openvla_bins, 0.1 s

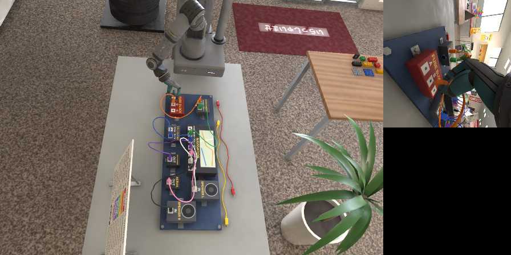R -94 -149 1367, -7 94 35, 99 4 9, 4, tips 14 26 104, 14 48 105, 5 38 52. Base. Camera 1184, 11 -51 -85

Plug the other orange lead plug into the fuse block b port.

128 129 129 125 128 128 0 128 128 128 128 128 128 128 128 128 128 128 128
